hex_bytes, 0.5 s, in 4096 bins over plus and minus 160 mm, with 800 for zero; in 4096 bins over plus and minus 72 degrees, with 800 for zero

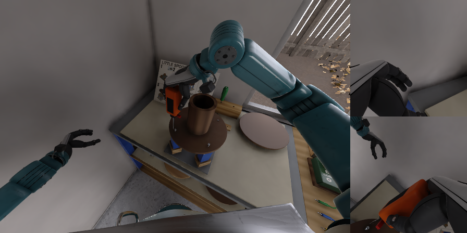R 5 275 317, 0 100 5, -88 -3 48, 27, tips 34 25 123, 22 73 126, 3 60 122. L -383 469 294, 52 57 64, 78 0 -63, 57, tips 15 -11 124, 21 -83 125, 4 -83 125. Base. Head -6 48. Camera 625, 0 74 67, 100 0 0

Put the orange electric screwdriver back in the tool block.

7F780480A8027FB800D8F7E98008068037EF7F47FE7EF804800800800800800800677800800800800800800800800800800800800800800
